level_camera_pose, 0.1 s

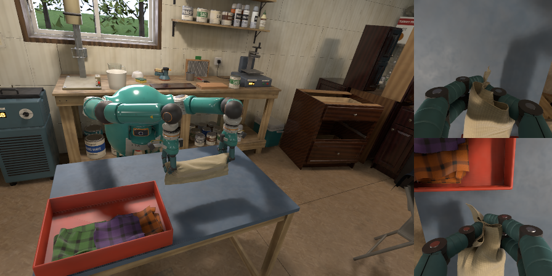R -88 532 727, 1 100 -1, -43 1 90, 0, tips 0 -6 142, 12 9 145, -12 9 145. L 139 530 828, 1 100 -1, 42 -1 -91, 0, tips 0 5 142, 12 -7 145, -12 -8 145. Base. Camera 689, 5 46 89, 99 -11 0
R478633432501600499457501590000t500500500i500500500m500500500 L535632457501600499542499409000t500500500i500500500m500500500 B500500500

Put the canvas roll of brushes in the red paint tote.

R478631431501600497457503590000t500515492i500486494m500487495 L534631456502600498542498410000t500486492i500514493m500514494
